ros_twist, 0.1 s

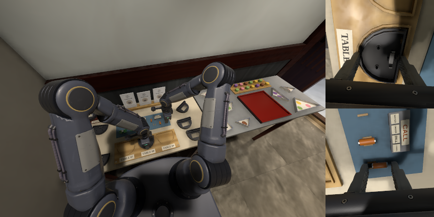R 458 -156 19, 0 0 -100, 100 -5 0, 40. L 320 16 24, 0 0 -100, 100 0 0, 70. Base. Camera 45 -20 727, 58 -16 -80, -26 -97 0

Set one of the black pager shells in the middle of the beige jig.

right_twist: {linear: {x: 0.000, y: 0.000, z: 0.000}, angular: {x: 0.00, y: 0.00, z: 0.00}}
right_gripper: {position: 0.000}
left_twist: {linear: {x: 0.000, y: 0.000, z: 0.000}, angular: {x: 0.00, y: 0.00, z: 0.00}}
left_gripper: {position: 0.084}
cmd_vel: {linear: {x: 0.000, y: 0.000}, angular: {z: 0.00}}
